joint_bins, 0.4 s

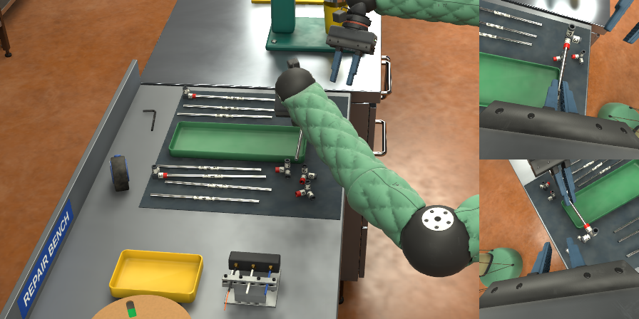R joints 80 -14 -66 43 -82 82 -64, 864 414 1024, -28 56 -78, 89 45 0, 30. L joints 62 71 -60 90 -77 60 -35, 847 548 976, 42 -47 -78, -73 -69 1, 7. Torso joints 653. Camera -308 1536 1990, 66 -46 -60, -59 -80 -5

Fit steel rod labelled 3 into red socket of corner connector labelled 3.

128 128 128 128 128 128 128 71 137 121 122 125 84 116 201 0 128
